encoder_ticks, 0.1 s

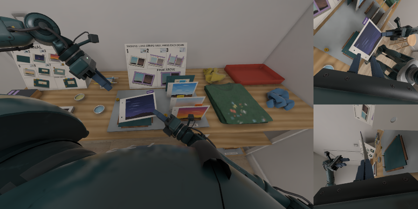R joints 27 25 -71 110 -2 -4 110, 358 137 144, 34 94 2, 26 -8 -96, 1. L joints 32 112 -31 125 -49 63 -26, 328 329 270, 18 -46 -87, -67 -70 24, 30. Torso joints 393. Base. Head 22 50. Camera 101 29 536, 60 24 -77, 38 -93 0
2356,2331,1236,3299,2023,2000,3298,1,2414,3321,1694,3471,1490,2761,1754,30,393,0,0,2048,2299,2616

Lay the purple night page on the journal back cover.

2398,2312,1203,3294,2065,1888,3320,0,2403,3370,1660,3542,1386,2633,1815,70,393,0,0,2048,2298,2616
